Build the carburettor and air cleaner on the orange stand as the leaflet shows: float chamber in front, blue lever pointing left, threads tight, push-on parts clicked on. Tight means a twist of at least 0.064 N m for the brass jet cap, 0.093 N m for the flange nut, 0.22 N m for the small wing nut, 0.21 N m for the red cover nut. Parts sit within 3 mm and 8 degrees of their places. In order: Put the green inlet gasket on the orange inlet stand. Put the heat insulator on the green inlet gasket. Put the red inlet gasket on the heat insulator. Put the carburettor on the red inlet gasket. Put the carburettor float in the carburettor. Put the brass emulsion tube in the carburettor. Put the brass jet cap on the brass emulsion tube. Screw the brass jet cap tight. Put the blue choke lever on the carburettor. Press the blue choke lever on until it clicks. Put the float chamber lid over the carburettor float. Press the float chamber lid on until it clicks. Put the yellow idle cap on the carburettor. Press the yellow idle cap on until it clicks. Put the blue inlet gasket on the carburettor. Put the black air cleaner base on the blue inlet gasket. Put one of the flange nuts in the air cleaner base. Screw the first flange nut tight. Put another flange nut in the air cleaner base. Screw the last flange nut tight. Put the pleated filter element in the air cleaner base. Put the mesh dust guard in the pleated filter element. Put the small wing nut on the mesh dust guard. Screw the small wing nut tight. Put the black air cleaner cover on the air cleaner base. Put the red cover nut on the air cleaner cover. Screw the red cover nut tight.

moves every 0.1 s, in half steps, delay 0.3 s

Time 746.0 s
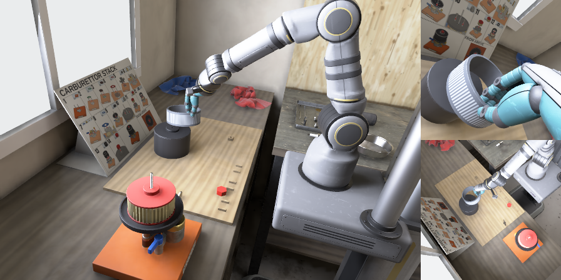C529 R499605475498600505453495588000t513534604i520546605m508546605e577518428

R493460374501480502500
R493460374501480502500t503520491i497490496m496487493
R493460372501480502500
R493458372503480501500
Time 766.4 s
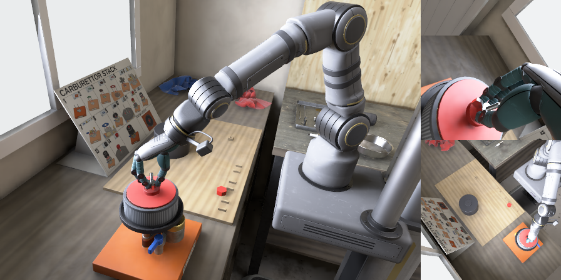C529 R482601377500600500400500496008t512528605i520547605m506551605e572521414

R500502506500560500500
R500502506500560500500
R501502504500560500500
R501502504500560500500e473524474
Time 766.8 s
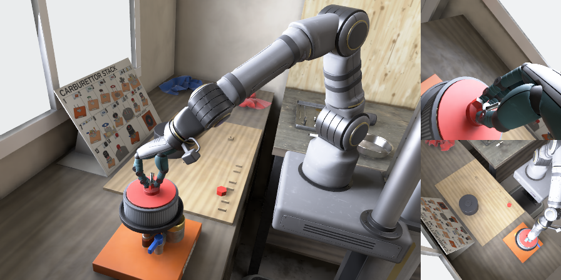C529 R482601377500600500404500527008t512529605i520547605m506551605e571522409

R501502504500560500500
R501502504500560500500
R501500504500560500500
R501502504502560499500
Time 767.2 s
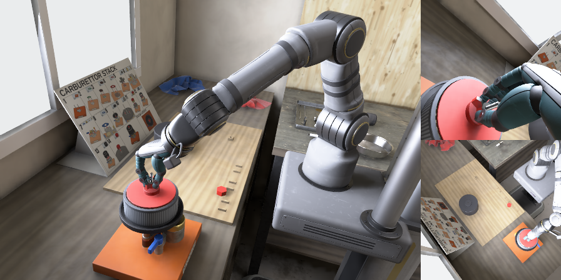C529 R482601377500600500417500556008t513529605i520547606m506551605e568525404

R503502503500560500500
R503502503500556500500
R503502503499542498500
hold
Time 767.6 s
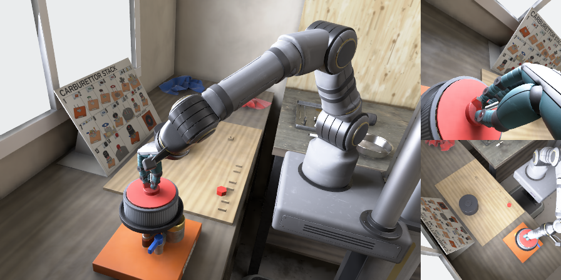C529 R482601378499600500438500579008t513529605i520547606m506551605e563530400

hold
hold
R503500503500502500500
hold
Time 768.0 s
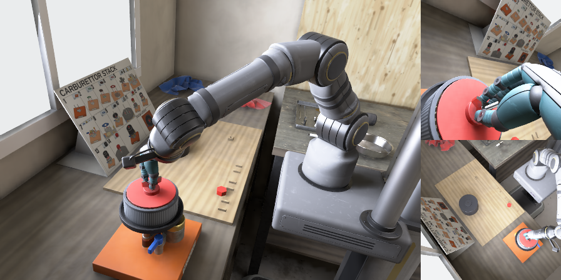C529 R482601378500600500459500591008t513529605i520548606m506551605e559534397

hold
R501498502
hold
hold
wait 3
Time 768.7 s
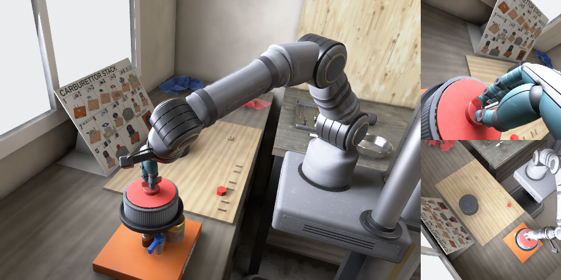C529 R482600378500600500461500592008t513529605i520548606m506551605e559535396

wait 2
Rm499494498
Rt500505499i499498500m499497499
Rt500499500i500501500m501500500
Rm501501500
Rt500498500i500502500m500502500
Rt500498500i500502500m500502500
Rt500497500i500503500m500503500
Rt500492500i500511499m500508500
Rt500493500m499506500
Ri499507500m499503500
Ri499502500
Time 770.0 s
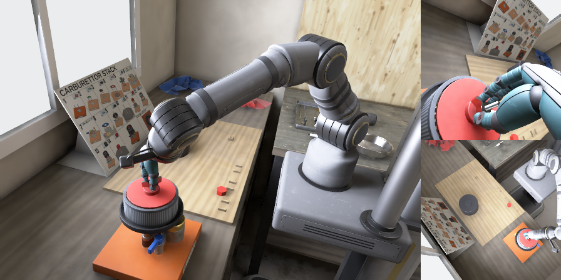C529 R482600378500600500461500592016t513525605i521552606m506555605e559535396

hold
Ri500499500
R501496502
R501492504
R503482503
R503470503
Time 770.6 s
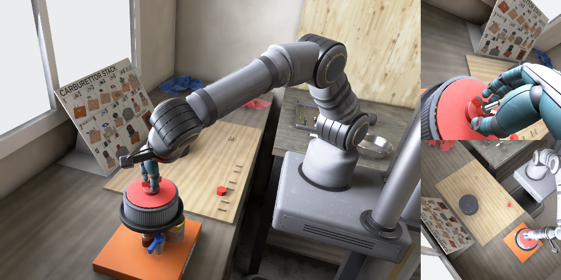C529 R482600378500600500461500592029t513519605i520560605m505560605e559535396

R501466504
R501470502
R499480503
hold
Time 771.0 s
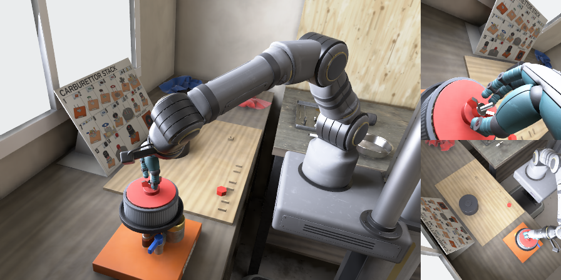C529 R482598378500600500461500592029t513519605i520559605m505560605e559534397

hold
hold
hold
Rt501501500i500501500
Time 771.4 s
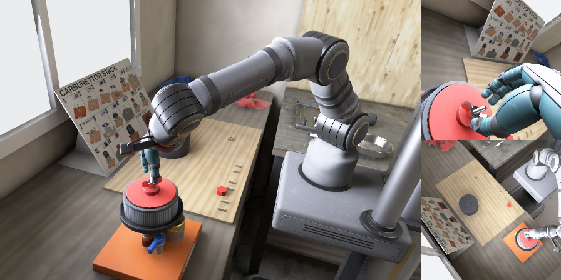C529 R482595378500600500461500592029t513519605i520559605m505560605e560534397

Rt515508500i501512500m500505501
Rt535523493i502530496m500524503
Rt542539479i502546487m500545498
Rt529550466i501547478m499554486
Rt503549463m498541482
Rt490534474
